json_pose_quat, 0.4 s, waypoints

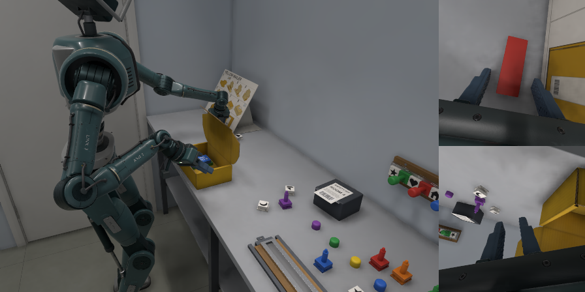R 370 -217 896, 75 7 -66, -43 81 -40, 24. L 545 430 793, -6 46 -88, 100 10 -2, 65. Base. Camera 197 -1142 1456, 20 87 -44, 97 -23 0
{"right": {"position": [0.370, -0.217, 0.896], "rotation": [0.402, -0.292, 0.862, -0.096], "gripper": 0.024}, "left": {"position": [0.545, 0.430, 0.793], "rotation": [0.183, -0.654, -0.718, -0.156], "gripper": 0.065}, "base": [0.000, 0.000, 0.000]}

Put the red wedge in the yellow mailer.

{"right": {"position": [0.370, -0.217, 0.897]}, "left": {"position": [0.544, 0.437, 0.779], "rotation": [0.181, -0.654, -0.718, -0.157]}}
